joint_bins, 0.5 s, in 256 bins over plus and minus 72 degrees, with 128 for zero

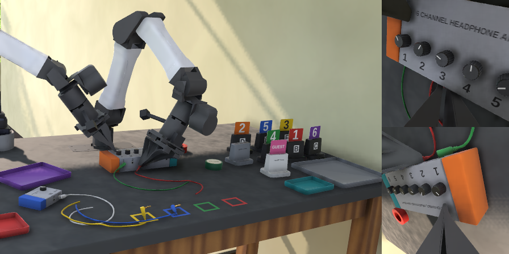R joints 74 41 77 25 84 -101, 247 265 51, 6 61 -79, -2 -79 -61, 0. L joints -21 19 111 62 62 -19, 310 326 26, 0 -50 -87, -9 86 -50, 7. Camera 1516 -207 434, -85 47 -22, 47 88 8

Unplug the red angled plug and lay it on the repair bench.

128 128 128 128 128 128 0 127 131 123 117 121 124 8
